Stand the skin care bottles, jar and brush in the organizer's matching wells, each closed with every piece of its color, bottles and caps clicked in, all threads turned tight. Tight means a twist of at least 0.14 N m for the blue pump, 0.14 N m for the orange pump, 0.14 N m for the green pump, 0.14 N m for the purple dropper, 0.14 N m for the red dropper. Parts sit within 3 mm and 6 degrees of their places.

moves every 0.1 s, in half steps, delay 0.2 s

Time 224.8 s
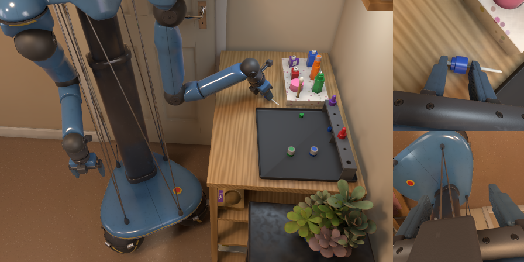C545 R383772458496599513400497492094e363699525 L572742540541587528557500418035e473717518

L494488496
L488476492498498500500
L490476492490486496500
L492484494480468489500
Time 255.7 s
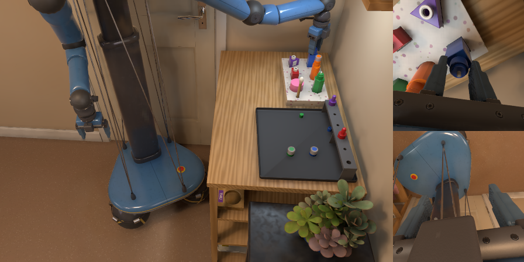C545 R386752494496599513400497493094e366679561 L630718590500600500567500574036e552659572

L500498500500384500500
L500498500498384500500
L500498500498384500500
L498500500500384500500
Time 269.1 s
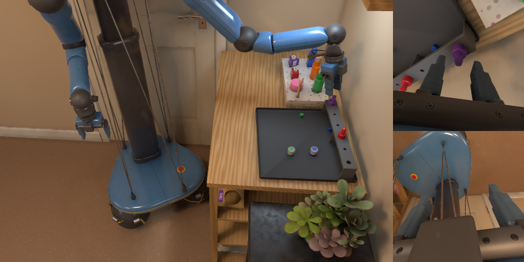C545 R386752494496599513400497493094e366679561 L630713510517596480577500564042e543669540

L508542494502502500500
L508540492
L506536492
L504528494500500500478
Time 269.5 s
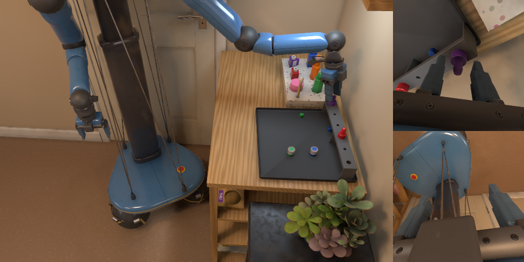C545 R386752494496599513400497493094e366679561 L631721509516597480578500563042e544669540

L502514498
hold
hold
hold
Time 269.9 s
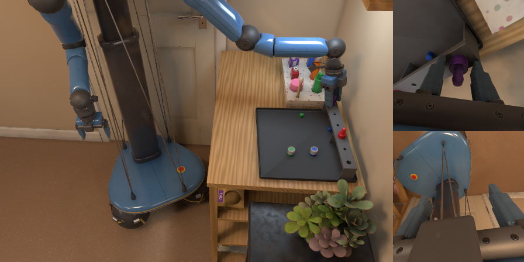C545 R386752494496599513400497493094e366679561 L632726508516597480578500563042e545667539

L500500500
L500498500
L500484500500500500491
L500466500
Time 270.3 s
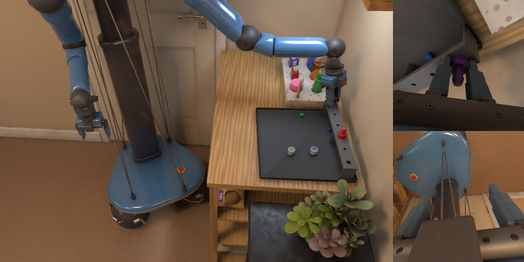C545 R386752494496599513400497493094e366679561 L632726508516597480578500563027e545667539

L500448500
L498436502500496500500
L495424514500488500500
L491418532500478500500
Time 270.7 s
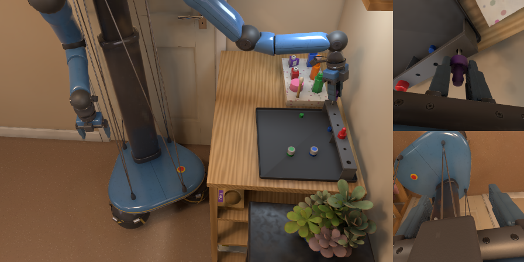C545 R386752494496599513400497493094e366679561 L632717508517597480577500563027e545667539

L483426565500464500500
L474442595500452500500
L469462617500440502500
L464478631500428502500
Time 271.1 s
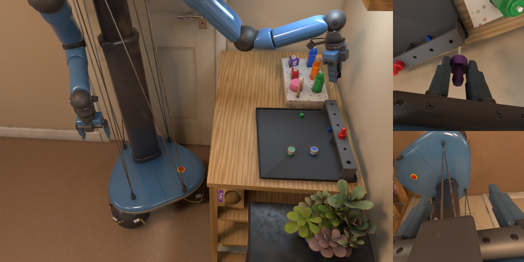C545 R386752494496599513400497493094e366679561 L629699522522596485558499582027e542671544

L462490637500422500500
L462498637502420500500
L460504636502420502500
L460506636502422500500
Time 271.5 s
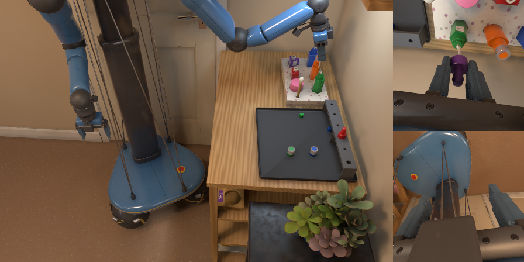C545 R386752494496599513400497493094e366679561 L622696548526596497512500599027e537676551

L460514636502428500500
L460526630502434500500
L467540609502450500500
L475554581502464500500
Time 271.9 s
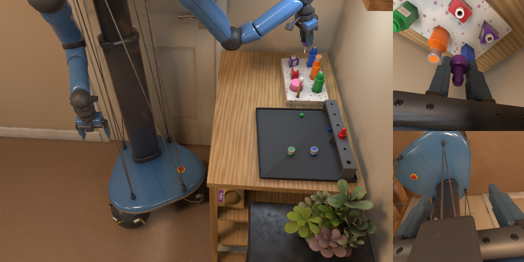C545 R386752494496599513400497493094e366679561 L612699581522596514450499587027e530681562

L486552543500480500500
L495542514500492500500
L500522502
hold
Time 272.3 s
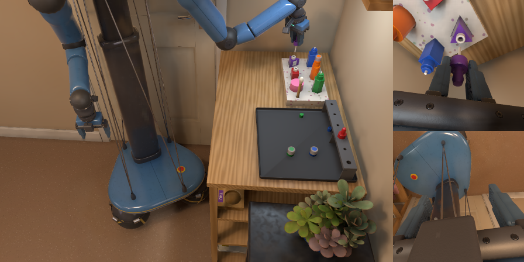C545 R386752494496599513400497493094e366679561 L609710592519597518436499577027e526684565

hold
L498508498
L498518498500498500500
L498522498
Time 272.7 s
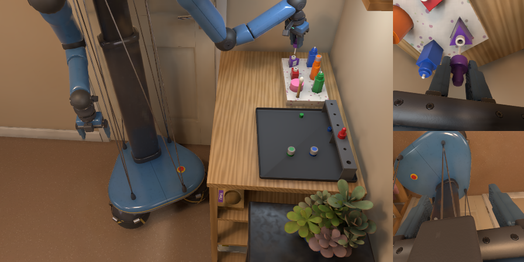C545 R386752494496599513400497493094e366679561 L609711592520596518436499577027e525684565

L498522498
L500530500
L500536500
L500534500
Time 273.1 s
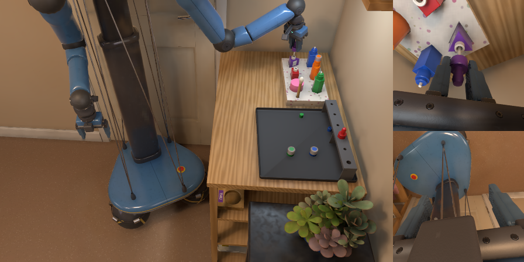C545 R386752494496599513400497493094e366679561 L609716592519596518435499576027e524685565

L500528500
L500516500
hold
hold
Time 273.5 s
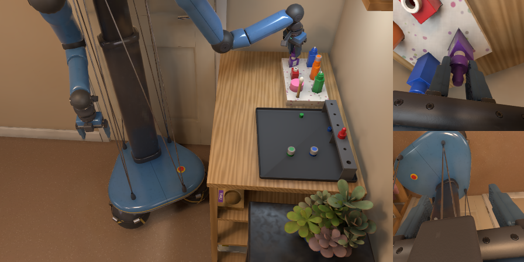C545 R386752494496599513400497493094e366679561 L609723592519596518435499576027e522686564

L500502500
L502506500498502500500
hold
L500502502
hold
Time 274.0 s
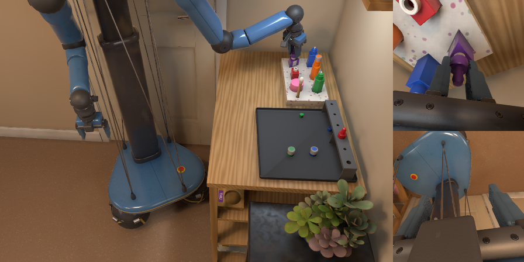C545 R386752494496599513400497493094e366679561 L609724592519597517435499576027e522686564

L498502500
L500500498
hold
hold
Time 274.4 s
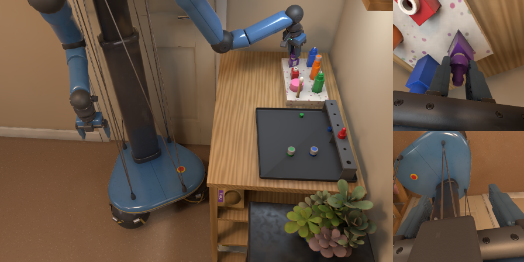C545 R386752494496599513400497493094e366679561 L609724592520597517436500577027e522686565

L500500500
hold
hold
hold
L500500500500500500517
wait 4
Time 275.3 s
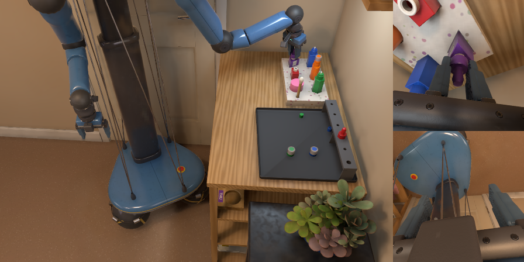C545 R386752494496599513400497493094e366679561 L609724592519597517436499577027e522686565

hold
L500500500500490500500
L500498500498476502500
L498498500496454504500
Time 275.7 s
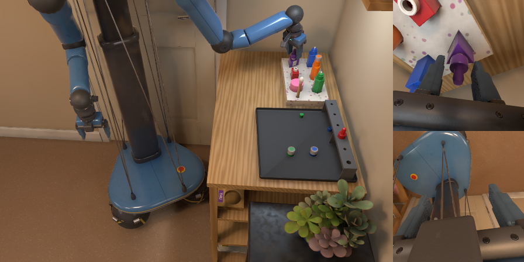C545 R386752494496599513400497493094e366679561 L609724592519597517436499577044e522686565

L498500500494430504500
L498500500492414504500
L498498500490406504500
L498498500490404502500
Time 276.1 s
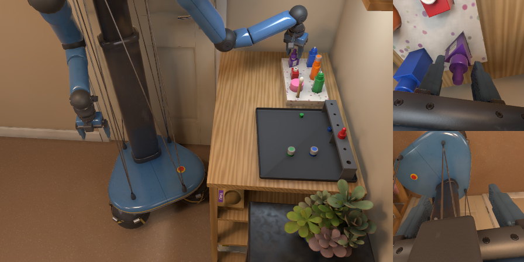C545 R386752494496599513400497493094e366679561 L609724592511598519413500550044e526684565

L498498500490404498500
L498500498490404496500
L498500498490404496500
L500500500492404494500
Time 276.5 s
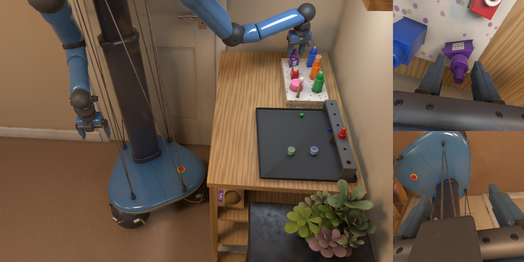C545 R386752494496599513400497493094e366679561 L608724592497599514402500479044e533679567

L500502500494404492500
L500502498494404492500
L500500498496406492500
L500500500498420492500
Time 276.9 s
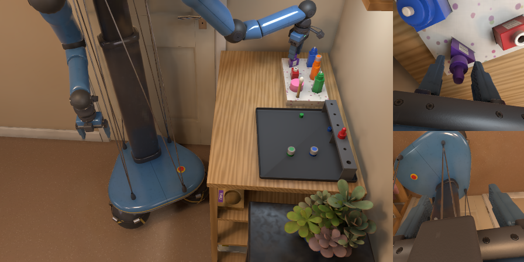C545 R386752494496599513400497493094e366679561 L608724592494600504442500418044e535677569

L500502500498442492500
L500502500500466496500
L500500500500486498500
hold
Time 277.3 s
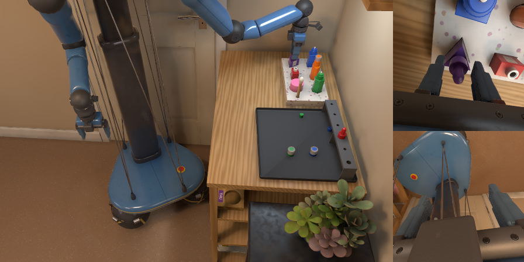C545 R386752494496599513400497493094e366679561 L608725592500600500499500400044e533678570

hold
L500498500500500500475
hold
hold
L500500500
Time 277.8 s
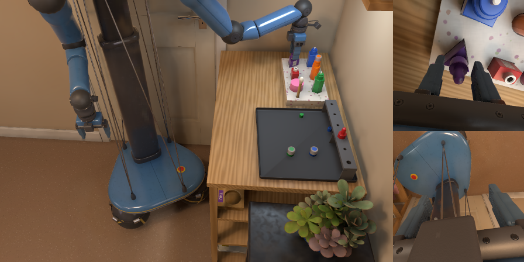C545 R386752494496599513400497493094e366679561 L608725592500600500505500400044e532679570

hold
hold
L500500500500510500500
L500502500500550500490
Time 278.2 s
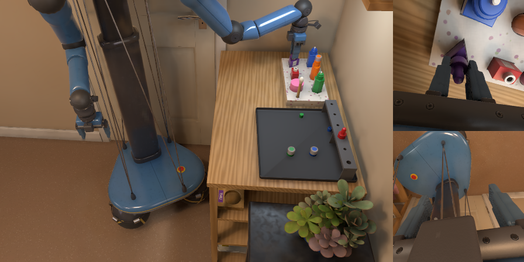C545 R386752494496599513400497493094e366679561 L608725592500600500505500400027e532679570

L500502500500594500500
L500502500500614500500
L500502500500616500500
L500502500500616500500
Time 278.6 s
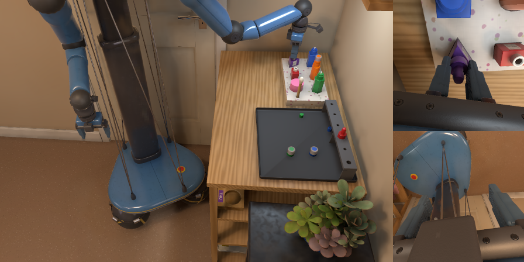C545 R386752494496599513400497493094e366679561 L608725592500600500457500410027e532679570

L500502500500616500500
L500502500502616500500
L500504500502616500500
L500504500500616500500
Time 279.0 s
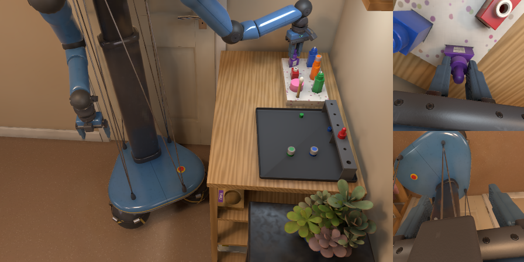C545 R386752494496599513400497493094e366679561 L608725592500600500401500488027e532678570

L500504500500616500500
L500504500500616500500
L500504500500616500500
L500504500500616500500
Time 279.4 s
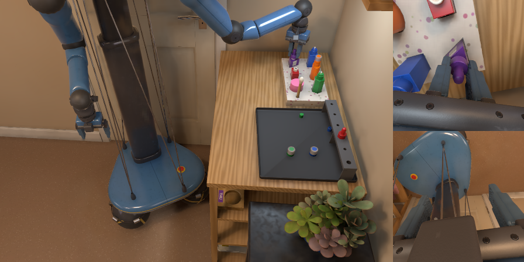C545 R386752494496599513400497493094e366679561 L608725592500600500428500570027e532678570

L500504500500616500500
L500504500500618500500
L500504500500618500500
L500504500500616500500
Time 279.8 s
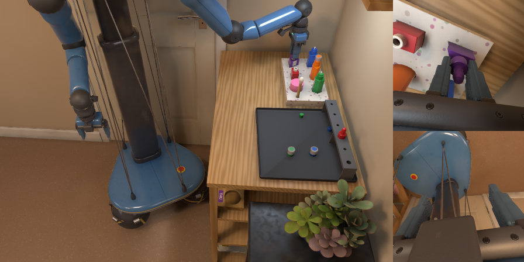C545 R386752494496599513400497493094e366679561 L608725592500600500510500600027e532678570

L500504500500616500500
L500504500500616500500
L500504500500616500500
L500504500500616500500
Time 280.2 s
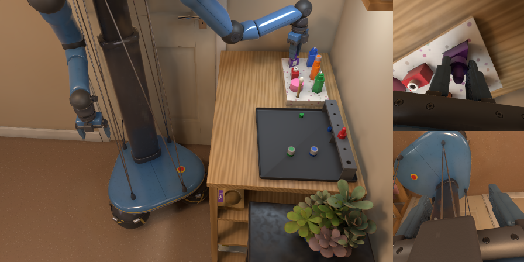C545 R386752494496599513400497493094e366679561 L608725592500600500577500564027e532678570

L500504500500616500500
L500504500500618500500
L500504500500618500510
L500504500500616500509
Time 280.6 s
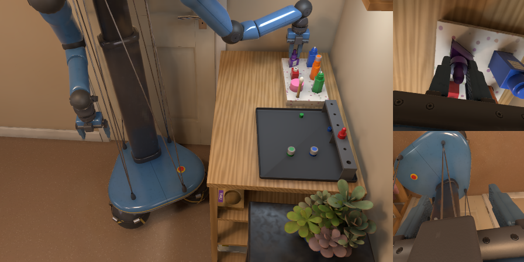C545 R386752494496599513400497493094e366679561 L608725592500600500598500480027e532678570

L500504500500608500500
L500504500500566500500
L500502500500522500500
hold
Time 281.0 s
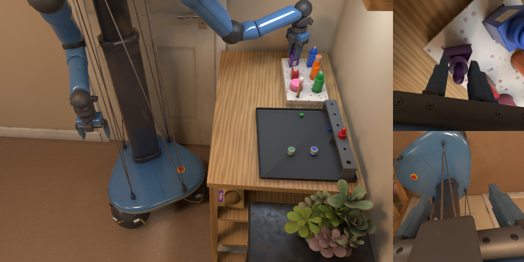C545 R386752494496599513400497493094e366679561 L608726592500600500550500413036e532679570

hold
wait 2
L500500500500450500500
L500500500500400500500
L500500500500386500500
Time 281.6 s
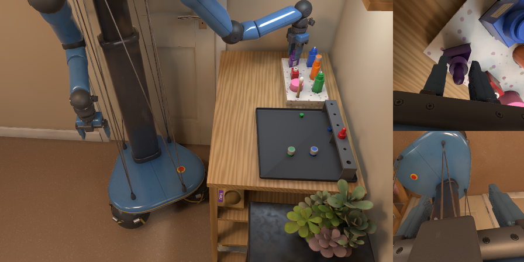C545 R386752494496599513400497493094e366679561 L608726592500600500549500413036e532679570

L500498500500384500500
L500498500500384500500
L500498500500384500500
L500500500500384500500
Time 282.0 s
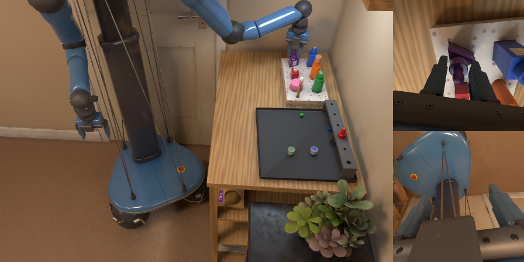C545 R386752494496599513400497493094e366679561 L608726592500600500599500487036e532679570

L500500500500384500500
L500500500500384500500
L500500500500384500500
L500500500500384500500
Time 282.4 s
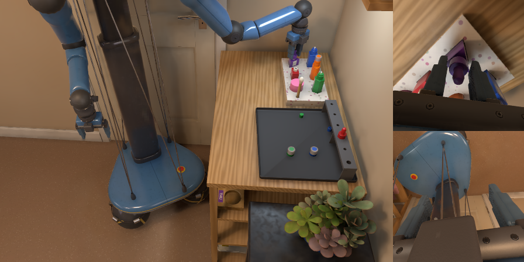C545 R386752494496599513400497493094e366679561 L608726592500600500572500569036e532679570

L500498500500384500500
L500498500500384500500
L500498500500384500500
L500500500500384500500
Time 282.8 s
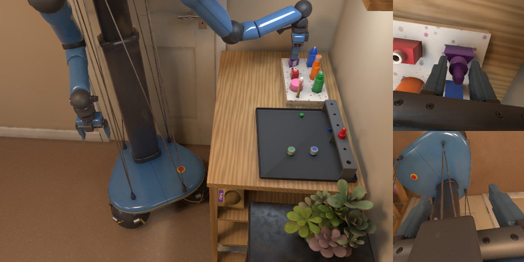C545 R386752494496599513400497493094e366679561 L608725592500600500491500600036e532679570

L500500500500384500500
L500500500500384500500
L500498500500384500500
L500498500500384500500
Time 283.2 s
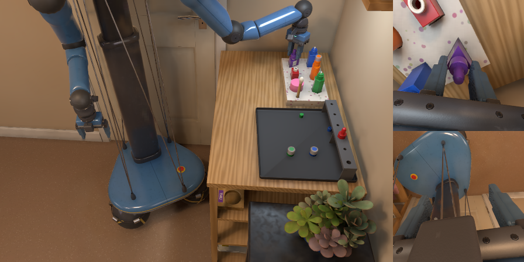C545 R386752494496599513400497493094e366679561 L608726592500600500423500564036e532678570

L500500500500384498500
L498500500500384498500
L498500500500384500500
L500498500500384500500
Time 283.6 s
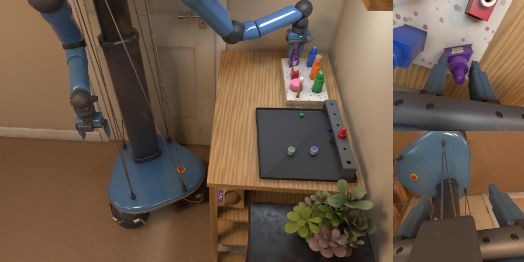C545 R386752494496599513400497493094e366679561 L609725592500600500402500480036e532678570

L500498500500384500483
L500500500500384500500
L500500500500390500500
L500498500500432500500
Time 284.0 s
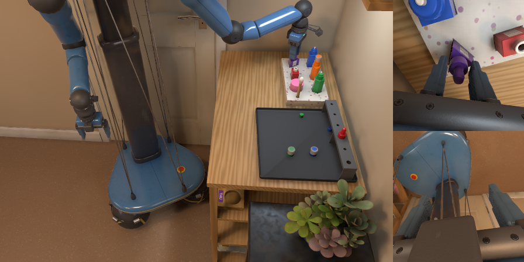C545 R386752494496599513400497493094e366679561 L608725592500600500465500406035e532678570

hold
hold
hold
hold
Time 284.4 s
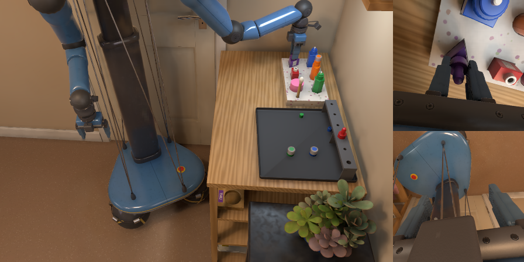C545 R386752494496599513400497493094e366679561 L608725592500600500505500400027e532678570

hold
L500500500500550500500
L500502500500598500500
L500502500500614500500
L500502500500616500500
L500502500500616500500
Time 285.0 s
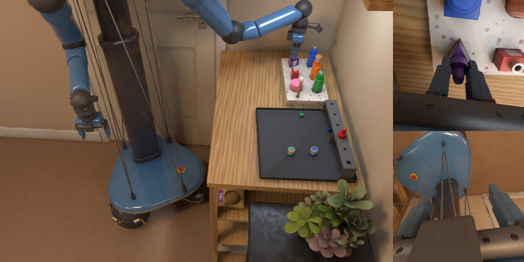C545 R386752494496599513400497493094e366679561 L608725592500600500458500409027e532678570

L500502500500616500500
L500502500500616500500
L500502500500616500500
L500502500500616500500
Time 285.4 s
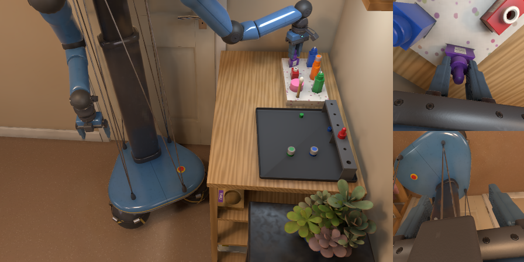C545 R386752494496599513400497493094e366679561 L608726592500600500403500476027e532679570

L500502500500616500500
L500502500500618500500
L500502500500618500500
L500502500500616500500
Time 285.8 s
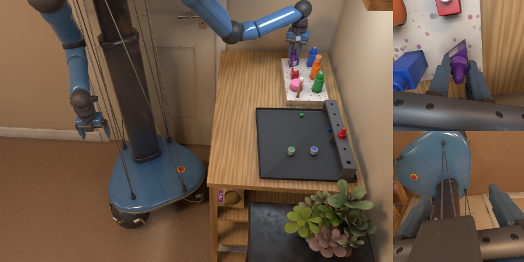C545 R386752494496599513400497493094e366679561 L608726592500600500421500561027e532679570

L500502500500616500500
L500502500500616500500
L500502500500616500500
L500502500500618500500
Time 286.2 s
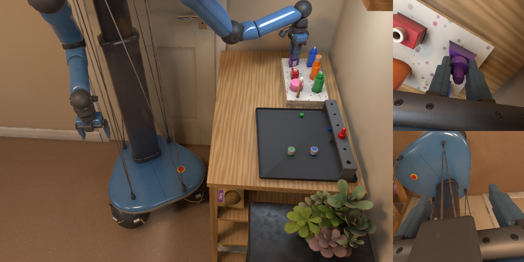C545 R386752494496599513400497493094e366679561 L608726592500600500498500600027e532679570

L500502500500618500500
L500502500502616500500
L500502500502616500500
L500502500500616500500
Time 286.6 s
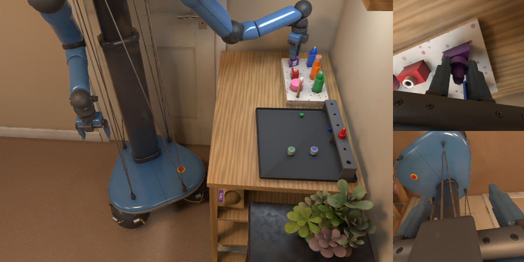C545 R386752494496599513400497493094e366679561 L608726592500600500577500564027e532679570

L500502500500616500500
L500502500500618500500
L500502500500616500510
L500502500500616500509
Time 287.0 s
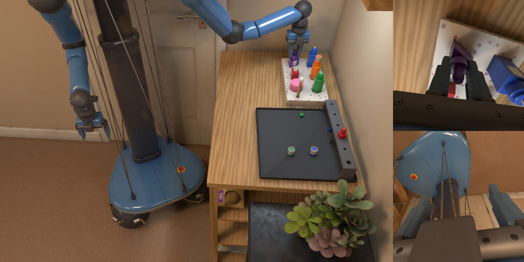C545 R386752494496599513400497493094e366679561 L608726592500600500598500480027e532678570

L500502500500608500500
L500502500500568500500
hold
hold
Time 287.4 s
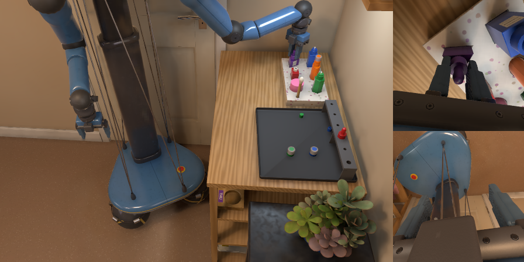C545 R386752494496599513400497493094e366679561 L608726592500600500552500415031e532679570

hold
hold
hold
L500498500500450500500
L500500500500402500500
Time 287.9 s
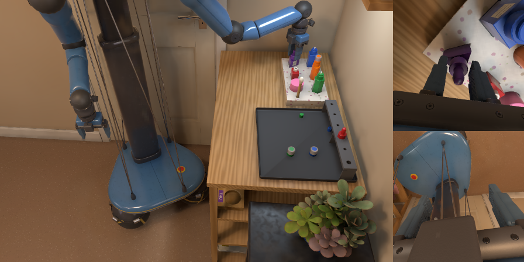C545 R386752494496599513400497493094e366679561 L608726592500600500549500413036e532679570

L500500500500386500500
L500500500500384500500
L500498500500384500500
L500498500500384500500
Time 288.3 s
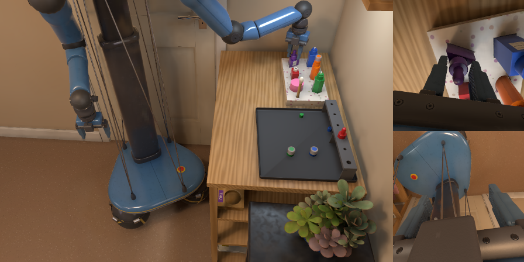C545 R386752494496599513400497493094e366679561 L608726592500600500594500465036e532679570

L500500500500384500500
L500500500500384500500
L500500500500382500500
L500498500500384500500
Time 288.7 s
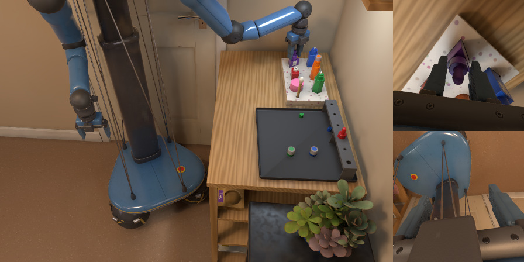C545 R386752494496599513400497493094e366679561 L608726592500600500586500551036e532679570

L500498500500384500500
L500500500500384500500
L500500500500384500500
L500498500500384500500
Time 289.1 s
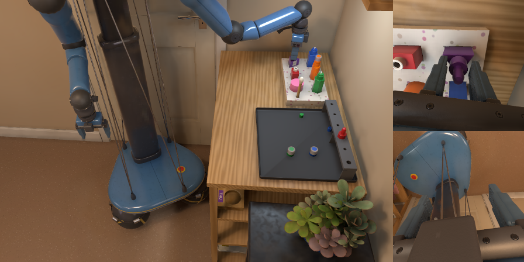C545 R386752494496599513400497493094e366679561 L608726592500600500502500600036e532679570

L500498500500382500500
L500500500500384500500
L500500500500384500500
L500498500500384500500
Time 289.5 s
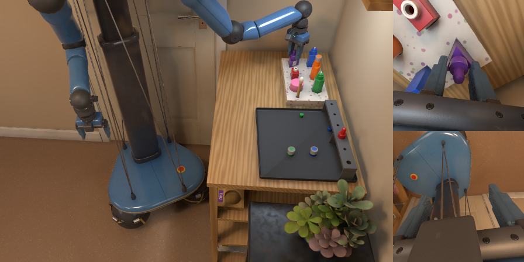C545 R386752494496599513400497493094e366679561 L608726592500600500423500564036e532678570

L498498500500384500500
L498500500500384500500
L500500500500384498500
L500500500500382498500
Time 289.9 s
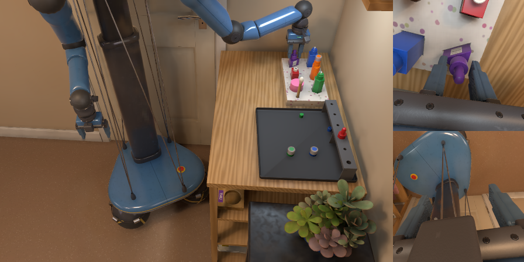C545 R386752494496599513400497493094e366679561 L608726592500600500402500480036e532678570

L500500500500384500500
L500498500500384500483
L500498500500384500500
L500500500500392500500
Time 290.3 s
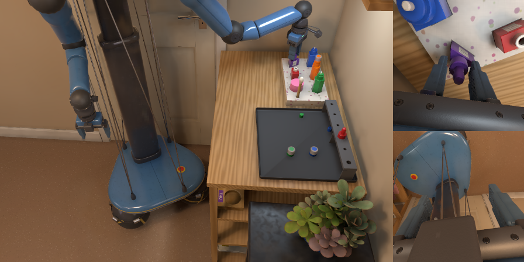C545 R386752494496599513400497493094e366679561 L608726592500600500455500411036e532679570

L500500500500432500500
hold
hold
hold
